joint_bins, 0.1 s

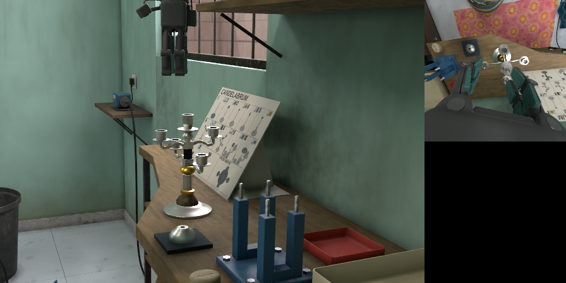R joints 150 8 39 92 -26 -71 68, 707 22 1184, -1 0 -100, 44 90 -1, 60. Torso joints 561. Camera 282 -1122 1259, 41 89 -20, 91 -41 1

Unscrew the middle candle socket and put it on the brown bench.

125 122 125 122 132 129 139 136 128
